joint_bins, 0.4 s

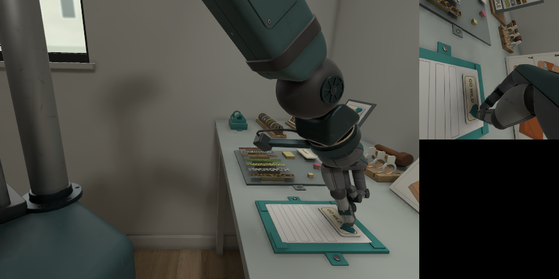R joints -58 18 117 6 -28, 344 455 886, 30 -7 -95, 16 99 -2, 0, tips 15 40 124, 17 52 125, 7 44 74. Torso joints 519. Base. Camera 361 48 1107, -58 77 -28, 80 61 2

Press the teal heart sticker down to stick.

128 127 130 127 128 1 128 127 129 128 129 129 128 128 125 128 128 128 128
